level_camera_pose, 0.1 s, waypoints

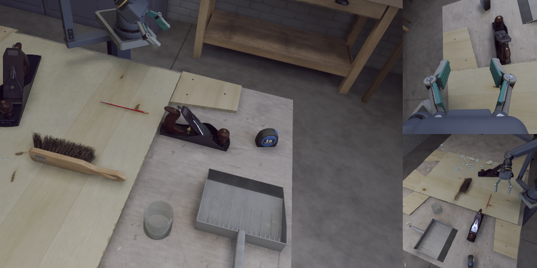R -48 531 896, 74 67 -4, -25 21 -94, 72. Camera 820, 11 72 68, 99 -14 0
R488633474574567496475521406072

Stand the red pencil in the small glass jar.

R470650469575565490476513404032
